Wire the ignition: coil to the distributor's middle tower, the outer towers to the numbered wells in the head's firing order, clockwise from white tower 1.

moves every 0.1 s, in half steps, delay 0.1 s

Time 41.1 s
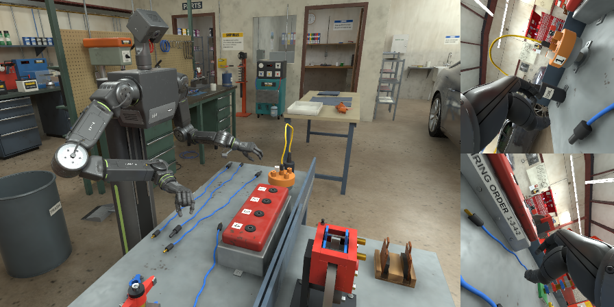C520 R459632465516579441583457465021t512516605i513563605m506536562r492534555l482533550e372581461 L532633592560577521426544550036t513485605i520436606m505436605r492466556l482467550e434612646

R455556468482528557500e467618636 L491548484546486515500
R460552471483526553500e482610641 L493544490542488513500
R470548479485522546500e503592630 L499540496536490510500
R481538488489518535500e517568604 L500532500528490510500
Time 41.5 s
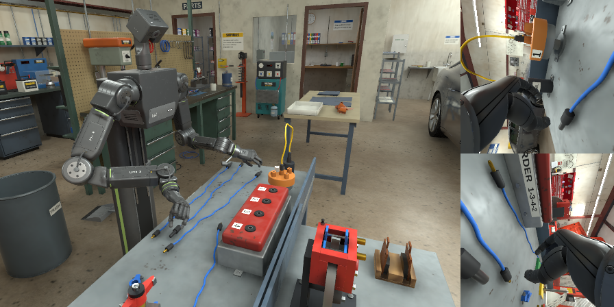C520 R451642459479572434587483454021t512516605i513563605m506536562r492534555l482533550e368598479 L530642590550572547418522553036t513485605i520436606m505436605r492466556l482467550e436615637

R490530495492512527500e522548577 L501526501521492508500
R497518497495508515500e519532553 L500516503513496505500
R499510499497504508500e512520537 L500510503508498503500
R499504501498502504500
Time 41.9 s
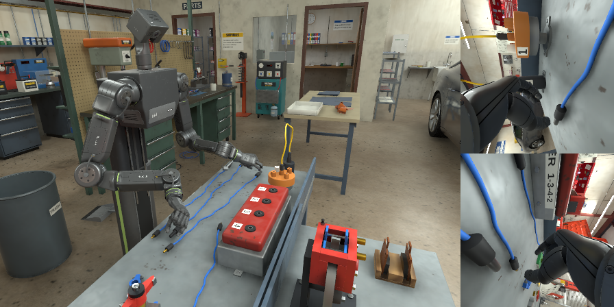C520 R449647458464565433585494448021t513516605i513563605m506536562r492534555l482533550e370607494 L531646590546568558415513552036t513485605i520436606m505436605r492466556l482467550e439615631

hold
hold
hold
hold
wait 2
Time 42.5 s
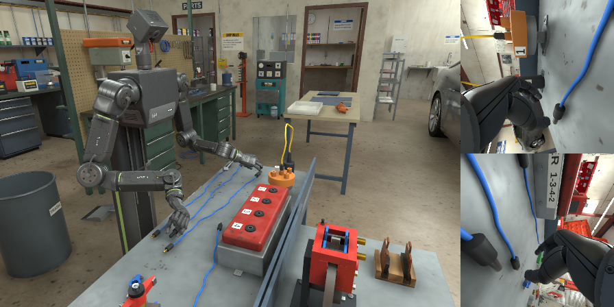C520 R449647458463564433585495448021t513516605i513563605m506536562r492534555l482533550e371608496 L531646591545568559415512551036t513485605i520436606m505436605r492466556l482467550e439615631

R500500503 L500500503
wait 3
R497506500 L503506506
R495516494e498506515 L504516510
R491532490e497510530 L509532516499498499500
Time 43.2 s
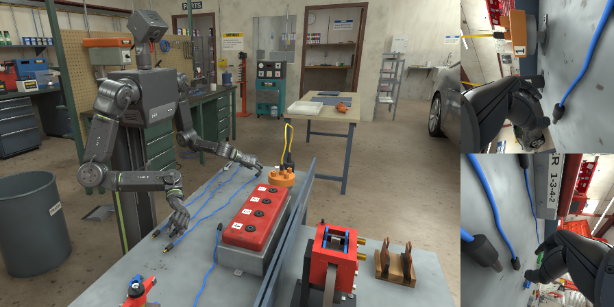C520 R449648458463564433585495448021t513516605i513563605m506536562r492534555l482533550e371608496 L531647591545568558415512551036t513485605i520436606m505436605r492466556l482467550e439615631

R489542485e497512538 L512544522
R488542487e500510535 L510544520
R491536490e500508530 L508536517
R492526494e502508526 L504524510
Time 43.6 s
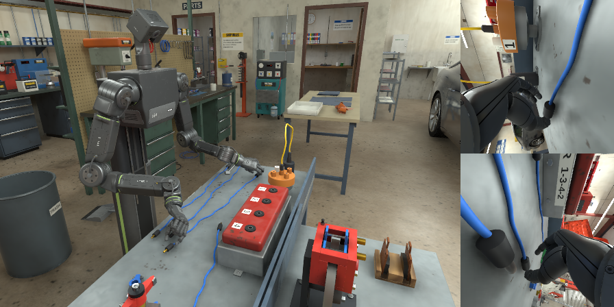C520 R448654456462564433585495447021t513516605i513563605m506536562r492534555l482533550e371610501 L533654594545568559415513551036t513485605i520436606m505436605r492466556l482467550e440615632

R495516494e502508523 L503514506
Re504506516 L500508503
hold
hold
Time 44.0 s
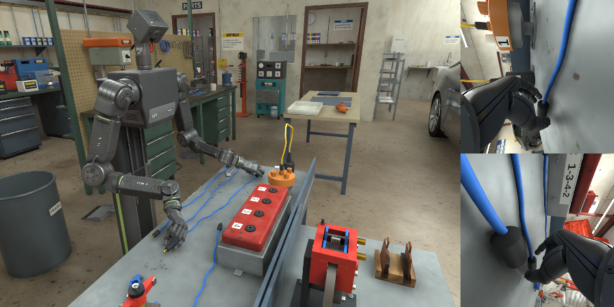C520 R447657455462564433585495447021t513516605i513563605m506536562r492534555l482533550e371611505 L533656595545568559415513551036t513485605i520436606m505436605r492466556l482467550e440615632

hold
R497500503t500504500i500497500 L499500501t500497500i500503500m500503500
R497502503t500506500i500495500 L497502500t500495500i500506500m500505500
Rt500506500i500495500 Lt500495500m500505500
R499502501t500505500i500495500 Lt500495500i500506500m500505500
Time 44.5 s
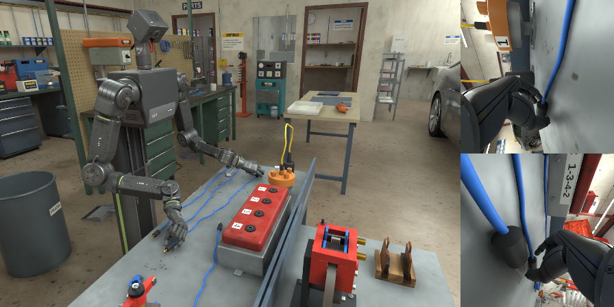C520 R447657455463564433585495447017t513519605i513560605m506536562r492534555l482533550e371611506 L533657595545568559415513551031t513483605i520439606m505438605r492466556l482467550e440615632

Rt500505500i500495500 L499500501t500495500i500506500m500505500
R499500501t500505500i500495500 Lt500495500i500506500m500505500
Rt500505500i500495500 L499500501t500495500i500506500m500505500
Rt500505500i501495500 Lt500500499i500501500m500505500
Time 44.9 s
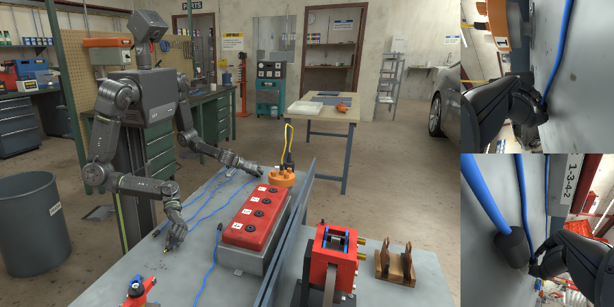C520 R447657455463564433585495448007t513525605i513554605m506536562r492534555l482533550e371611506 L533657595545568558415513551019t513477605i520446606m505445605r492466556l482467550e440615632

Rt500504499i501496499 Lm500505500
Rt501511496i502489496m500500498r500500498l500500499 Lt500494499i500505499m500502499
Rt502518493i503482493m500500497l500500498 Lt501485497i499509498m500503498r500500498l500500499
Rt502519492i503481492r500500497 Lt502479494i499512496m500507496l500500498
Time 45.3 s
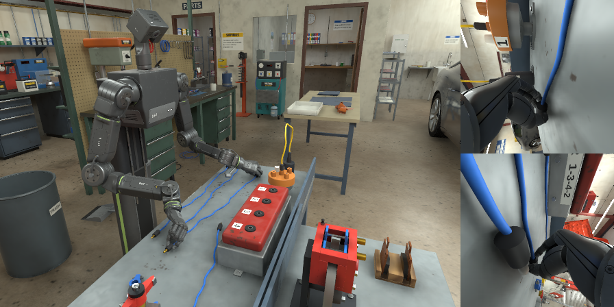C520 R447657455463564433585495448005t513527605i513552606m506536562r492534555l482533549e371611506 L533657595545568558415513551017t513477604i520447606m505448606r492466556l482467550e440615632

Rt502519492i503481492m500500497l501500498 Lt502479493i498512496m500509496r500500497
Rt502519493r500500498l501500498 Li498513495m500510496l501500498
R500494503m500500497r500500498 L499498501r499500498l501500498
R500484506499500499500t503519493r500500498l500500498 L497492500r499500498
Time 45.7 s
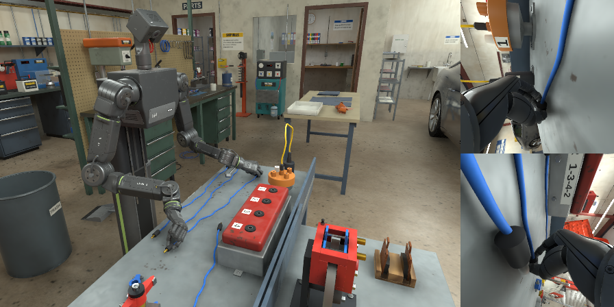C520 R447658455463564433585495448003t512528604i514552605m506537558r492534552l483533547e371611506 L533657595545568558415513551012t513473604i520449606m505448605r492466553l482467548e440615632

R502468509500498494500 L496482498497500500500i498511496m499508496r500500498l500500498
R505448514502496490500t504519493i501481492m500500498r500500498l500500498e485498516 L495470494496502498500t502488496i499507498m499505498r500500498
R515432522505492485500e482498525 L493454493492502497500r500500498l500500498
R528420534510486475500e479498522 L493442495489502497500r500500498
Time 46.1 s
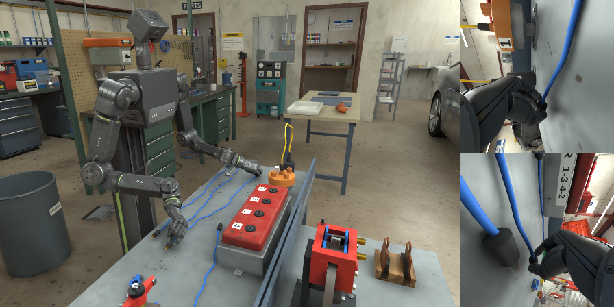C520 R447654456465565433585493448003t512528604i515552605m506537555r492533550l482533545e369611506 L533655594545568558415513551010t513473604i520450605m505449605r492466550l482467545e440615632

R543420544514478465500t505519493m500501498r500501499l500501499 L497434503483502494500i498508497r500499498l500499499
R554426551518474457500 L504434513476504492500e495492539
R561434555521470451500 L510438523471504489500e496490549
R565440557521468449500 L516446532467504487500
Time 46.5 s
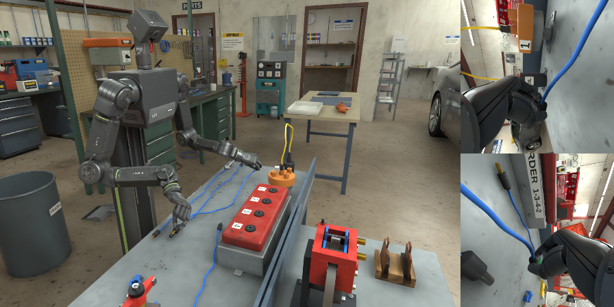C520 R453643461480573435588484455004t513528604i514552605m506537553r492534548l482534544e366610509 L532647594547571553416518551011t513473604i520450605m505449605r492466548l482466544e438615636

R567442558522468447500r499501499l500501499 L518452538465504486500t502487496r500499499l500499499
R567444558522468447500 L519456539465504486500
R568446557522468447500 L519458539467504487500
R568446557522468447500 L519458539467504487500
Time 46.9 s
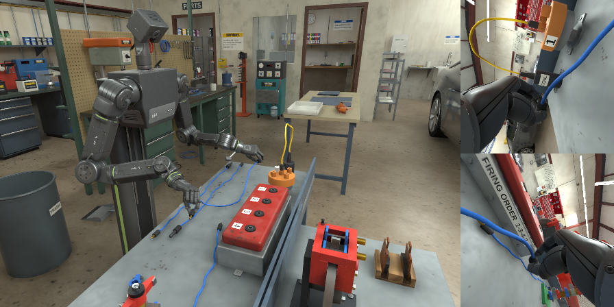C520 R466632472516582445587461468004t513528604i514552605m506538553r491535548l482535543e364609508 L536637599554576536419535547011t513473604i520450605m505449605r492465547l482465543e437612644

R570446556522468447500 L521460541467504487500
R568446557522466447500 L521460541465504486500
R574450560525468450500 L521460541465502486500
R585452566530470456500 L521460541465502486500
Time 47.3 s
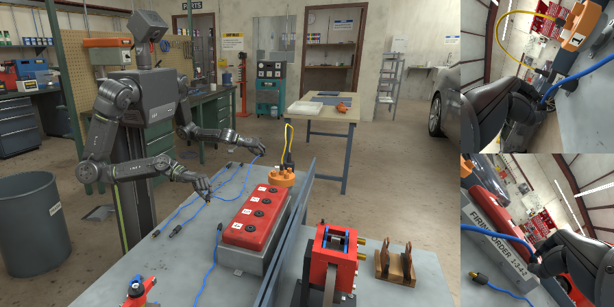C520 R479623481548578461577441477004t513528604i514552605m506538553r491535547l482535543e365610507 L540631604560578520423549541011t513473604i520450605m505449605r492464547l482465543e436610651

R599460575535476470500 L521460541467504487500
R612468584542484489500e608522485 L521460541467504487500
R622478592545490508500 L521460541465504489500
R627484598549492518500e653512493 L522460542464502487500
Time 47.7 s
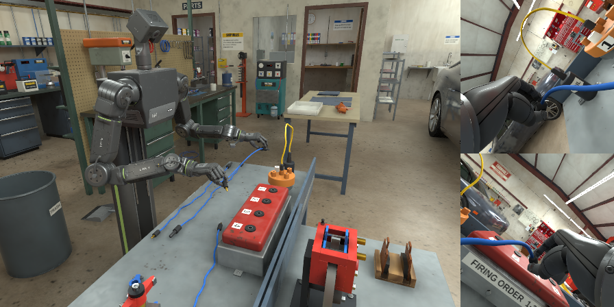C520 R494617493567573483568431475004t513528604i514552605m506538553r491535547l482535543e375613507 L543625610566575504428562532011t513473604i520450605m505449605r492464547l482465543e434607656

R629486599548492523500e662498487 L528460548469502490500
R627486601547492525500e667480469 L533456557475498496500
R627486598548494526500e669458454 L538456563486496505500i499507498m500505497
R627488598548494526500e669440451 L544456566497492511500
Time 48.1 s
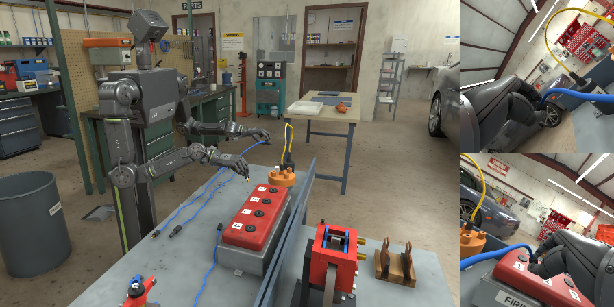C520 R515615510559581506576448461004t513528604i514552605m506538553r491535547l482535543e400614505 L548618617569571489431570521011t513473604i520450605m505449605r492464547l482465543e435605661

R626488593547494528500e667426464 L547460566506490519500
R628490589547494528500e659424499 L548460567512488522500
R624492579546496526500e643426529 L544462566513488523500
R616496565543496523500e624426547 L540466561515490522500t502485495i498509497m499506498
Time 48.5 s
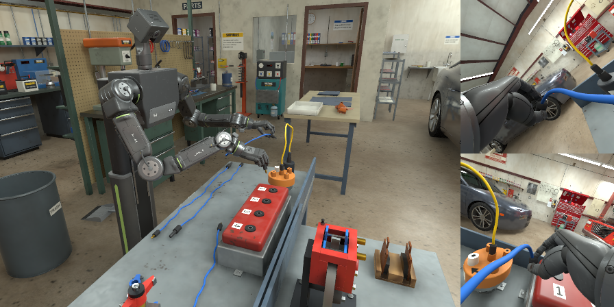C520 R536613527546584530583471453004t513528604i514552605m506538553r491535547l482535543e427604500 L556612628564577493425564517011t513473604i520450606m505449604r492464547l482465543e444595672

R600500547537496520500e606426542 L532472550512492519500t502487496i498508497r499499500
R584506526532496517500e587426527 L525476539511494515500m500505498
R563506510525498512500e567434512 L517482528508494512500
R544506501518500508500e549446504 L512486519
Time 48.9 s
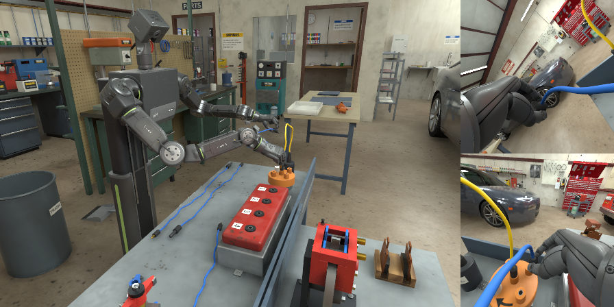C520 R554614537535580549587492451004t513528604i514552605m506538553r491535547l482535543e445592506 L562608638555584501417554517011t512473604i520450605m505449605r491464547l482465543e453584680

R526502495511500506500 L506490513504498504500
hold
R503498497
hold
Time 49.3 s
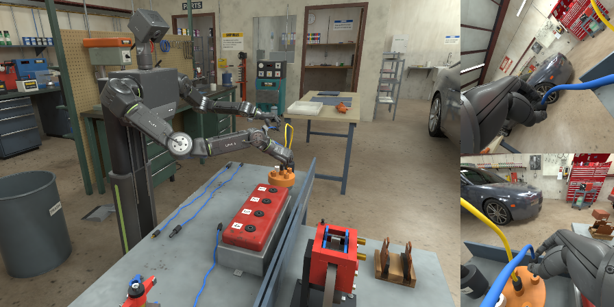C520 R559614537531577556587499452004t513528604i514552605m506538553r491535547l482535543e451586506 L564606640552586504415550517011t513473604i520450605m505449605r491464547l482465543e456579682

hold
hold
hold
hold
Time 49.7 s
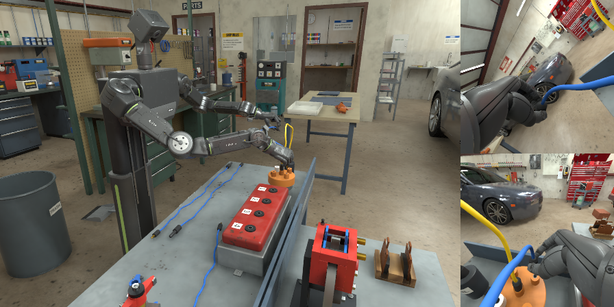C520 R560614537531577556588500452004t513528604i514552605m506538553r491535547l482535543e452585506 L564606641552586504415550517011t513473604i520450605m505449605r491464547l482465543e456579682

R496498496 L496498496
hold
L496496496
hold
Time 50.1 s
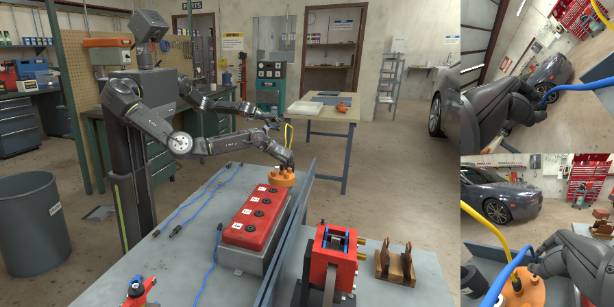C520 R560615537531577556588500452004t513528604i514552605m506538553r491535547l482535543e451585506 L564606640552586504415550517011t513473604i520450605m505449605r491464547l482465543e456580681

hold
hold
R497502500
R496506498499500501500e504492496
R494512500e505492493
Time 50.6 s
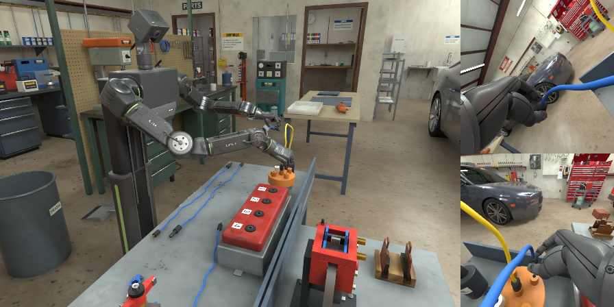C520 R560615537531577556587500452004t513528604i514552605m506538553r491535547l482535543e451585506 L564606640552586504415550517011t513473604i520450605m505449605r491464547l482465543e456580681

R496514498498500504500e507488493
R496516498e507492499
R497516497
R496512498
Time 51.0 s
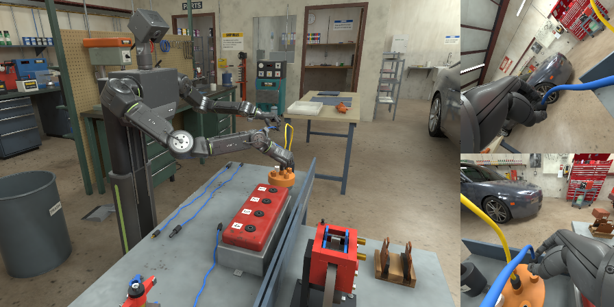C520 R560617537530578555587501452004t513528604i514552605m506538553r491535547l482535543e452584505 L564606640552586504415550517011t513473604i520450605m505449605r491464547l482465543e456580682

hold
hold
hold
hold
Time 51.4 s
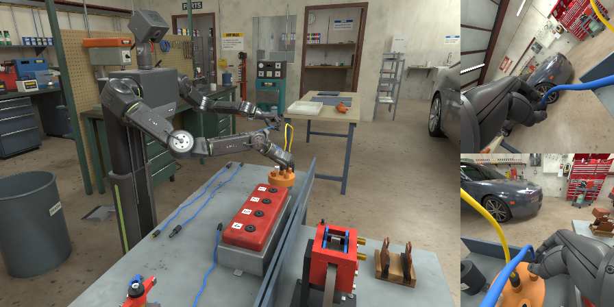C520 R559619537529578555588501452004t513528604i514552605m506538553r491535547l482535543e452584505 L564606640552586504415550517011t513473604i520450605m505449605r491464547l482465543e456580682

R497502500497500500500
R497506500 Lt503486496i499507498
R497508500
R496508498e504494499
R496508498e504490496
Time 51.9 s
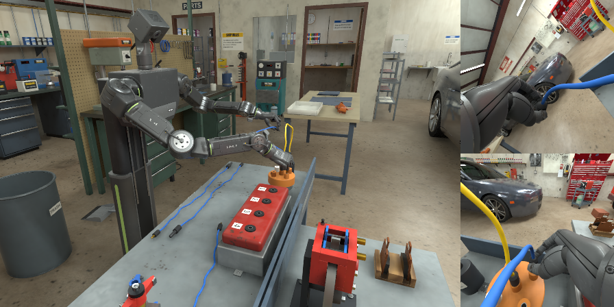C520 R560620537529579554588501452004t513528604i514552605m506538553r491535547l482535543e452584506 L564606640552586504415550517011t513473604i520450606m505449605r491464547l482465543e456580682

R497508497e506490495
R497508497e504492499
R496510498e504496502
R497510500
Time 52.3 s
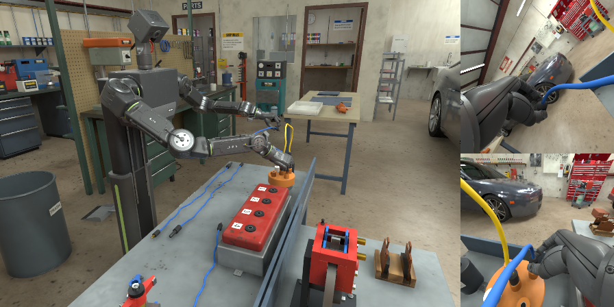C520 R560621537530578554588501452004t514528604i514552605m506538553r491535547l482535543e453583505 L564606640552586504415550517011t513473604i520450606m505449605r491464547l482465543e456580681

R497512500
hold
R497510500
hold
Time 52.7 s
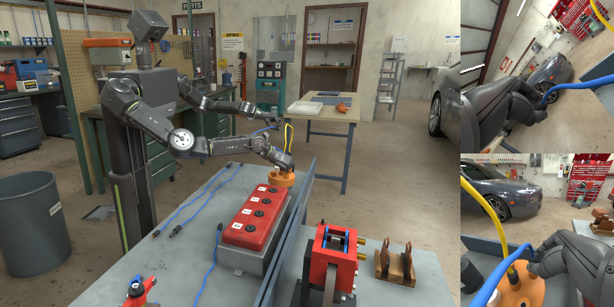C520 R560622537530578555588500452004t515528604i514551605m506538553r491535547l482535543e453583505 L563606640552586504415550517011t513473604i520450606m505449605r491464547l482465543e456580681

hold
R496508498
hold
hold
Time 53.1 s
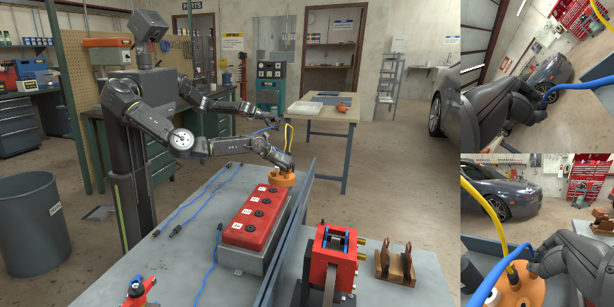C520 R560622537530578555588500452004t516528604i514551605m506538553r491535547l482535543e453583505 L563606640552586504415550517011t513473604i520450606m505449605r491464547l482465543e456580681

R494508500t501526488i504475488r500501500
R493506501t502528487i505473487
R496506501
R499504501i505473486
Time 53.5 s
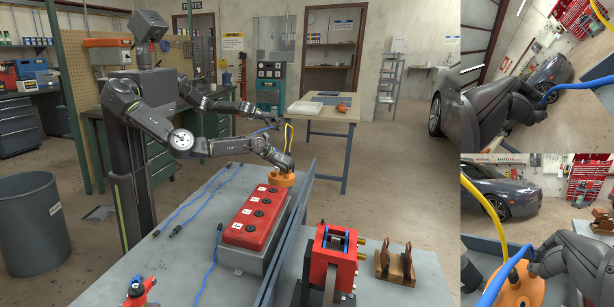C520 R560623537530578555588500452004t515528604i513551605m506538553r491536547l482535542e453583505 L564606640552586504415550517011t513473604i520450606m505449605r491464547l482465543e456580681

R499504499
R496504496
R495506494
R493506495
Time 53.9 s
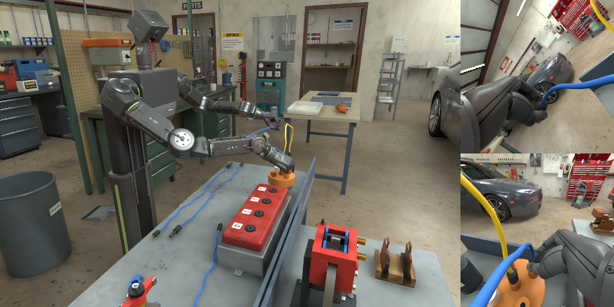C520 R560623536530578555588500452004t515528604i513551605m506538553r491536547l482535542e453583505 L563606640552586504415550517011t513473604i520450606m505449605r491464547l482465543e456580681

R493506498
R493506501
R496506501t501528487
R499508501
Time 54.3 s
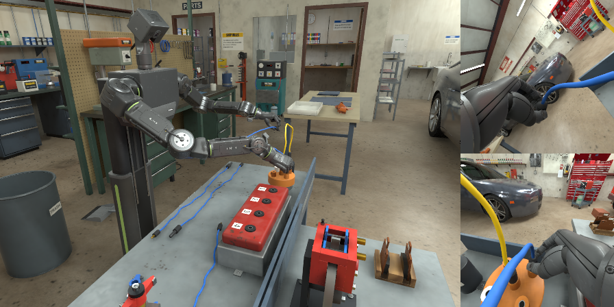C520 R559623536530578555588500452003t515528604i514551605m506538553r491536547l482535542e452583505 L564606640552586504415550517011t513473604i520450606m505449605r491464547l482465543e456580681

hold
R497508500
R496508498
hold
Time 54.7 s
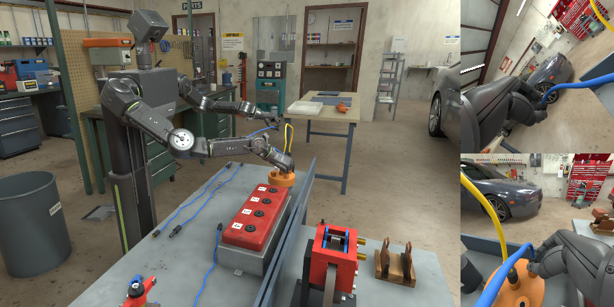C520 R560623536530578555588500452003t515528604i514551605m506538553r491536547l482535542e453583505 L563606640552586504415550517011t513473604i520450606m505449605r491464547l482465543e456580681

hold
R494510500t500515495i502485495
Rt499500500i500499500
Rt500499500i500501500
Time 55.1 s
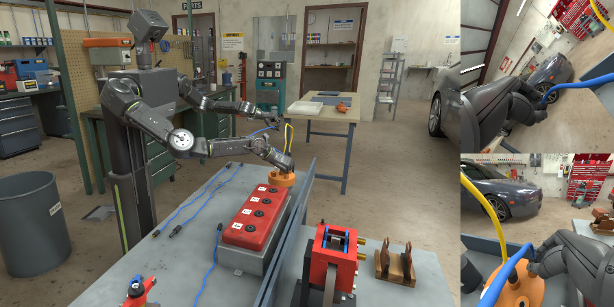C520 R560623536530578555588500452004t515528604i514551605m506538553r491536547l482535542e453583505 L563606640552586504415550517011t513473604i520450606m505449605r491464547l482465543e456580681

R497508500t500499500i500501500
R499498501t500498500i500501500
R497488500t500498500i500502500
R497480500t500497500i500504500
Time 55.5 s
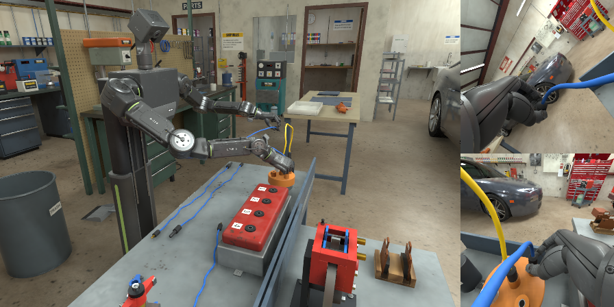C520 R560625536529579554588501452008t516525605i513554605m506538553r491536547l482535542e452584505 L564606640552586504415550517011t513473604i520450606m505449605r491464547l482465543e456580681

R497474500t499496500i500503500m500500501r500499501l500499501
R497472500501500499500t498497500m500499505r500499504
R499472501t498499500i499500500r500499503l500499503
R499476501i499500500m499500505
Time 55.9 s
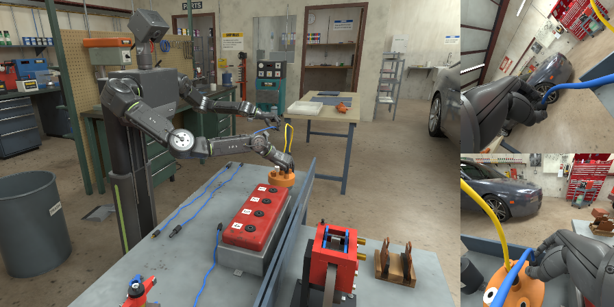C520 R560621537530578555588501452013t514521605i513557605m506537556r492535550l482534543e453583505 L564606640552586504415550517011t513473604i520450606m505449605r491464547l482465543e456579681

R499480501500500497500t499500500m499500505r500498503l501499505
hold
R497492500m500500502r500499503
Rm500500501
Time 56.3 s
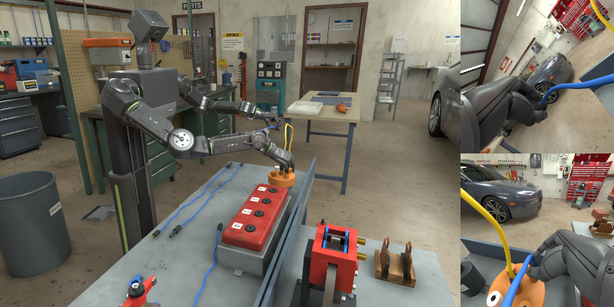C520 R560618537530578555588500452013t513521605i513557605m505536561r492533553l482533549e453583504 L564606640552586504415550517011t513473604i520450606m505449605r491464547l482465543e456579681

Rm500500501l500500501
Rr500501501l500500501
hold
R496502498t499506500i500495500
R496508498503502500500r500500501
R494512500t500506500i501494500
Rt500505500i501494500
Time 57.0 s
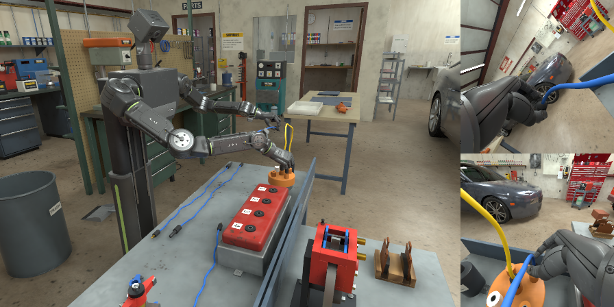C520 R560618537531578555587500451007t512525605i513554606m505536562r492534555l482533550e452583504 L564606640552586504415550517011t513473604i520450606m505449605r491464547l482465543e456580681

R496506498t500505500i500494500
Rt500505500i500494500
R496504498t500503499i500497499
R497508500t500508497i501492497m500500499r500500498l500500499
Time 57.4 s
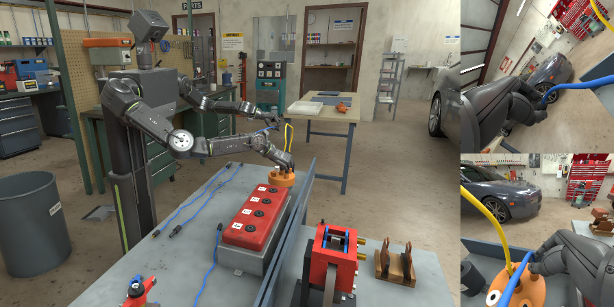C520 R560620537531577555587500451000t513529605i513549606m505536562r492534556l482533550e452583504 L564606640552586504415550517011t513473604i520450606m505449605r491464547l482465543e456579681

R497514500499500499500t501511496i502489496m500500497l500500498
R497522500496500496500r500500497
R496530498495500491500t500511497m500500497l500500498
R496538498493500490500r500501498
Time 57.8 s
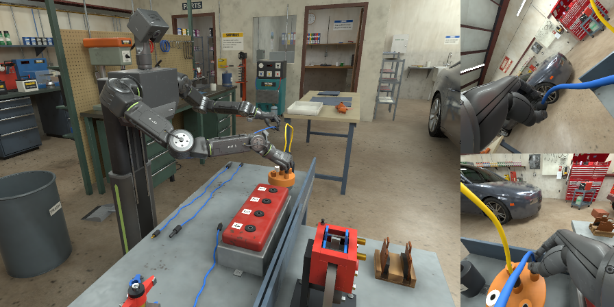C520 R560620537532577555587499451000t514530605i514547606m505536560r492534553l482533548e452584505 L563606640552586504415550517011t513473604i520450606m505449605r491464547l482465543e456580681

R496542498492500491500
R496546498t498512496i501489496m500500499r500501499l500501499
R497540500496500498500
R496538498
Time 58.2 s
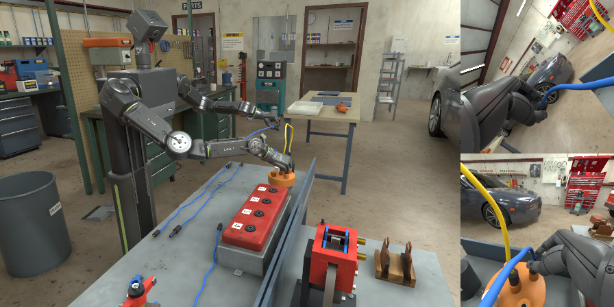C520 R560622537537576553587491451000t517531605i514549606m505537558r492534552l482533547e451586506 L563606640552585504415550517011t513473604i520450606m505449605r491464547l482465543e457580681

R496530498500502506500t496511497i501486496m500500499r500500498l501500499
R499518499502502511500t496512496i502484495m500501498
R500504497505502514500t496513496i502482494r500501498l500501498 Lt501487495i499508497
R500492497506500519500t497514495i502481493m500500498
